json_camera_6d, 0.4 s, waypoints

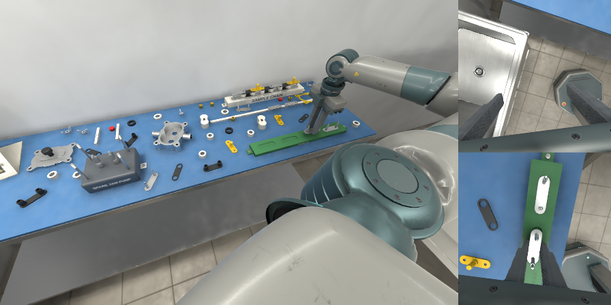R 341 -98 751, 0 65 76, 32 72 -62, 22. L -618 253 107, 0 65 76, 72 -53 45, 128. Base. Head -44 49. Camera 553, 0 -65 -76
{"right": {"position": [0.341, -0.098, 0.751], "rotation": [0.949, -0.243, 0.202, 0.316, 0.720, -0.617], "gripper": 0.022}, "left": {"position": [-0.618, 0.253, 0.107], "rotation": [-0.699, -0.543, 0.465, 0.715, -0.532, 0.454], "gripper": 0.128}, "base": [0.000, 0.000, 0.000], "head": [-0.773, 0.863]}

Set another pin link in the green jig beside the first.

{"right": {"position": [0.342, -0.093, 0.757], "rotation": [0.948, -0.243, 0.205, 0.317, 0.721, -0.615], "gripper": 0.000}, "left": {"position": [-0.618, 0.253, 0.107], "rotation": [-0.699, -0.544, 0.464, 0.715, -0.532, 0.453], "gripper": 0.128}, "base": [0.000, 0.000, 0.000], "head": [-0.770, 0.863]}
